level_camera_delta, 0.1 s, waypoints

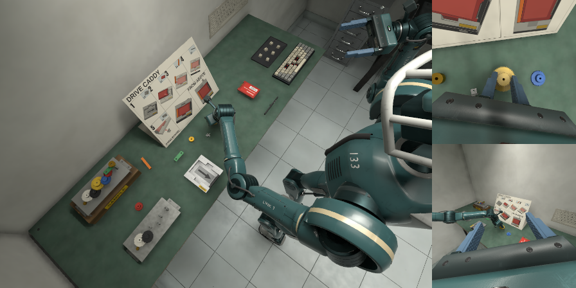R 405 508 582, -98 18 -1, -5 -19 98, 91. L -26 917 545, -23 89 40, 86 -1 51, 29. Base. Camera 961, -2 91 41, 100 2 0

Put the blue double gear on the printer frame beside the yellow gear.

R470510530481502499460 L490470470501500501489 B500500500
